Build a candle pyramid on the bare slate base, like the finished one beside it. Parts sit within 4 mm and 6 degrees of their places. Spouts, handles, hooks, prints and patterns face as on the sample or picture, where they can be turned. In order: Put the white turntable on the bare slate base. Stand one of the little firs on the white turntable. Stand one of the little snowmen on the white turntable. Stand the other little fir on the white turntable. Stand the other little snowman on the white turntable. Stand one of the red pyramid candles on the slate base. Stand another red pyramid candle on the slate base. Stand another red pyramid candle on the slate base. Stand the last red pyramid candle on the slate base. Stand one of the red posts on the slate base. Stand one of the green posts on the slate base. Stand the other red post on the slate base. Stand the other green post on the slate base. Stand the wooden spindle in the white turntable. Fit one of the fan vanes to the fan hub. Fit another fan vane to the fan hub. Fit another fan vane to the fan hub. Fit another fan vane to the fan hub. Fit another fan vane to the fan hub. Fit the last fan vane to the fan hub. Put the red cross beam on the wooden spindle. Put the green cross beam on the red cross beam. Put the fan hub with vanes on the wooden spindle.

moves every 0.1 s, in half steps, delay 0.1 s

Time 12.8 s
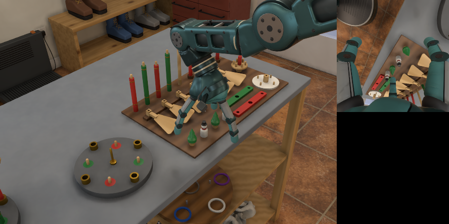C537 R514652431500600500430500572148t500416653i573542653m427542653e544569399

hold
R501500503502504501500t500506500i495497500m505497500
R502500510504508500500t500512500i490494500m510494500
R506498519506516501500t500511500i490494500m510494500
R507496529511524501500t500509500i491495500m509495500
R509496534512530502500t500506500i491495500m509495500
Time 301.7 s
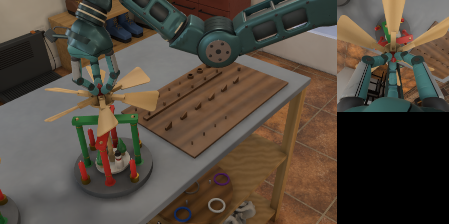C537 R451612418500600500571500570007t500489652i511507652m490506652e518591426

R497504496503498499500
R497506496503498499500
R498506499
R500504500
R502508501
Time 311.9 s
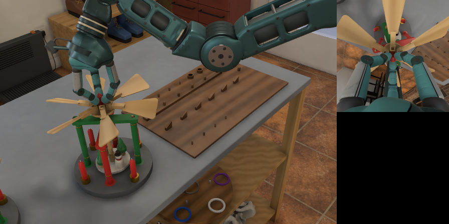C537 R450618417500600501570500571007t500488652i511506652m490506652e519593425

R504506502
R502508501
R502508501
hold
R500504500
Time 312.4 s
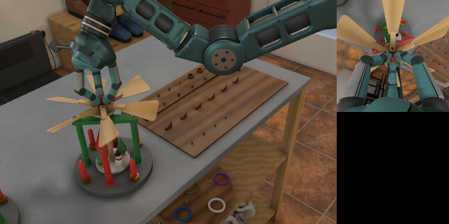C537 R451618418497600500571502571007t500488651i511506652m490506652e521596425

R498500499
hold
R500500500
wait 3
Rt500512494i484491490m516491490
Rt500499500i499500500m501500500
Ri501500500m499500500
Rt500499500i501501500m499501500
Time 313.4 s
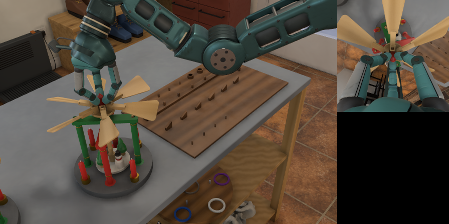C537 R451618418497600500571502571008t500487652i511506652m490506652e521596425

Rt500499499i501501499m499501499
Rt500498499i502501499m498501499
Rt500491500i508504500m491505500
Rt500491501m490506500
Rt500494501m489506501
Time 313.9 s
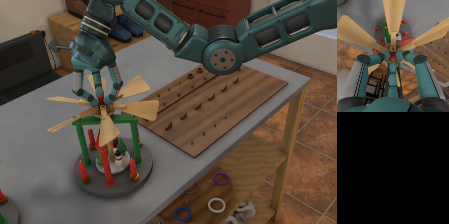C537 R451618418497600500571502571020t500480651i516509652m485509651e521596425

Rm492505501
R500494500i502501501
R500480500i502501500
R501468512500504500500i501500500m501499500
R506464532500508500500i499500500m504498500
